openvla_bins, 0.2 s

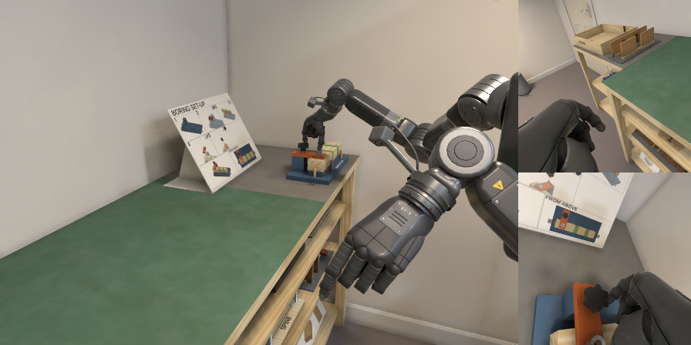R 190 -98 1456, 0 94 33, -54 -27 79, 38, tips 15 14 124, 13 89 125, 6 44 74, -10 40 66, -21 39 59. L 115 147 569, -34 79 50, 67 -17 72, 44, tips 14 -6 125, 15 -87 125, 6 -44 74, -10 -40 66, -21 -39 59. Base. Camera 498, 0 -95 -32

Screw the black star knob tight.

128 132 115 127 124 126 84 128 128 128 129 125 128 128 128 128 128 128 128 128 128 128 130 127 128 128 128 128 118 128 128 128 128 128 128 128 128 128 128 128 128 128 128 128 128 128 128
